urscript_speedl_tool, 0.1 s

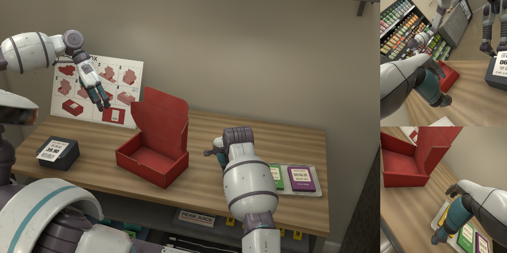R 137 956 1071, 7 100 4, -16 -3 99, 119, tips 21 -14 151, 30 141 147, 6 142 147. L -348 852 1323, 20 98 -1, -58 13 81, 60, tips 22 -16 153, 30 -95 154, 6 -97 154. Base. Camera 1057, 1 59 81, 100 -2 0

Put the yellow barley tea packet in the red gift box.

speedl(in_tool([-0.183, 0.097, 0.079, 0.05, -0.06, 0.65]), a=5) # right
rq_move(1) # right
set_thumb([0.000, 0.000, 0.000]) # right
set_index([0.000, 0.000, 0.000]) # right
set_middle([0.000, -0.018, 0.017]) # right
speedl(in_tool([0.000, 0.000, 0.000, 0.00, 0.00, 0.00]), a=5) # left
rq_move(125) # left
set_thumb([0.000, 0.000, 0.000]) # left
set_index([0.000, 0.000, 0.000]) # left
set_middle([0.000, 0.000, 0.000]) # left
set_base([0.000, 0.000, 0.00])
